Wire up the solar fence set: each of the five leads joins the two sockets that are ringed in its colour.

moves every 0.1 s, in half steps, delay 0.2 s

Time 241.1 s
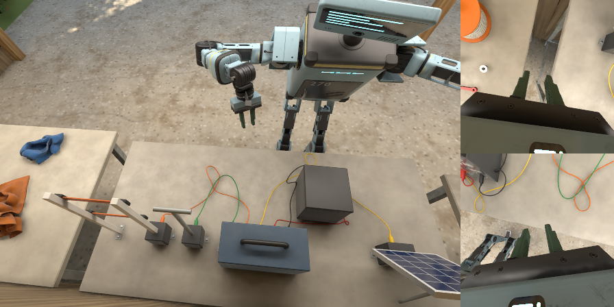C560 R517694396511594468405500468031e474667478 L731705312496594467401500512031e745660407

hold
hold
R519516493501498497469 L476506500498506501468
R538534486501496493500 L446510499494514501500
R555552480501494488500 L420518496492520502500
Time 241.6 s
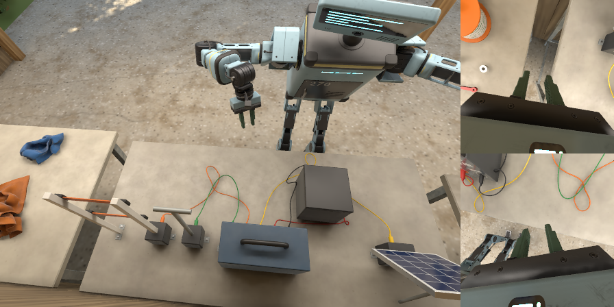C560 R517695396511594467405500468030e474667478 L730705312496594466401500512029e745660407

R570560480502494486500 L405526496490524502500
R580562482505494487500 L397530498490526502500e491506491
R583560483505494487500 L395530499490526502500
R584558486507496486500 L394528497489528505500
R586560490507498488500 L395534499491528504500
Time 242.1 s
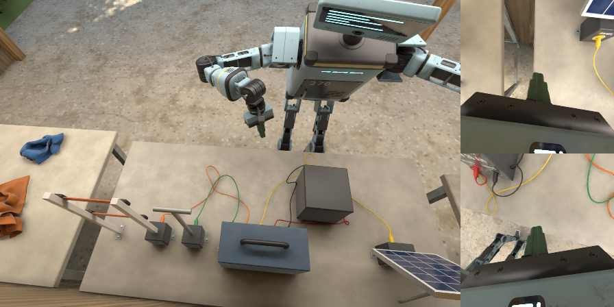C560 R535709391523593471408512463000e475678466 L707711312486591460406500533000e744662406

R589552491506498490500 L397530498489526505500
R590550493507500492500 L397530498489526505500e475514474
R590548495506502493500 L397530498490528507500e467510469
R590544495506504495500 L397532498492528506500
R591538492505506497500 L397530498490526507500
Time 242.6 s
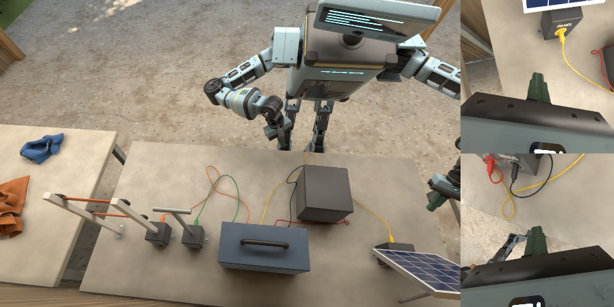C560 R560725389533592478410523463000e483696449 L678720312472586458417500556000e738667400

R593540491504508500500 L397534498492526506500
R594536488504510503500 L397532498493526508500
R593532487502514504500 L396534501493526508500e449528471
R593526482497518508500 L398534500493526508500e445528473
R592522478494522510500 L398534500494528510500e441534475
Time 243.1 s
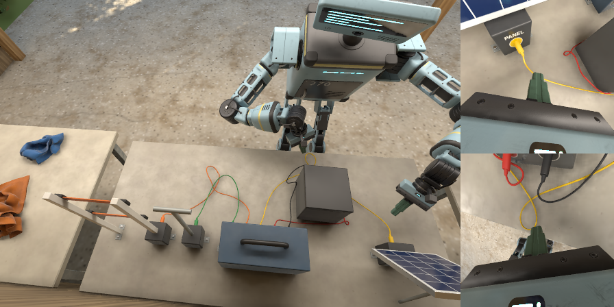C560 R585736387532593480408525471000e501712431 L649729311455580461434500575000e726673391

R589516473491526509500 L401538501494528510500e436542477
R583510469487530510500 L403540502494526510500e433544481
R573502467485530510500 L414534501494522510500
R561500466482530509500 L431534504496518506500
R552496464482530509500e575490471 L451522504497512504500
